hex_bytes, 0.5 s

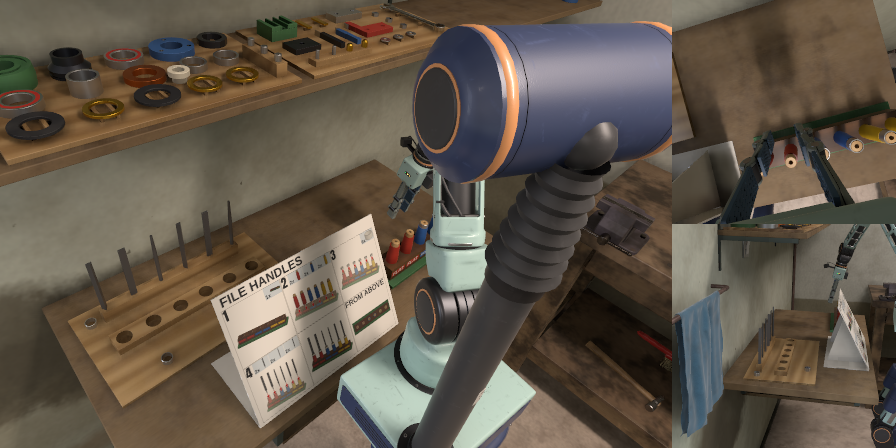R 244 772 977, -15 98 16, 74 0 68, 38. Base. Camera 942, 6 65 75, 100 -9 0

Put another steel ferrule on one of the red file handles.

94725B8297E5709846B96800800800
